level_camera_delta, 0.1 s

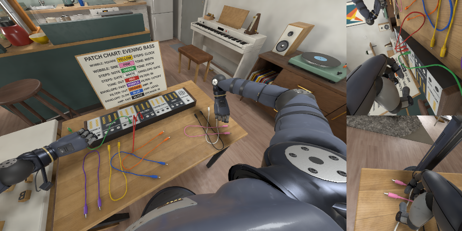R 301 548 417, 25 97 -1, -4 0 -100, 10, tips 17 29 106, 17 65 108, 6 44 74, -10 40 66, -22 40 59. L -398 475 263, -21 52 83, -97 0 -24, 11, tips 18 -29 107, 17 -65 108, 6 -44 74, -10 -41 66, -22 -39 60. Base. Camera 605, 0 78 63, 100 0 0

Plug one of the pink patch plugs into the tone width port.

R506521493501482486499t500500500i500500500m500500500r500500500l500500500 L451487477495493499501i500500500m500500500r500500500l500500500 B500500500
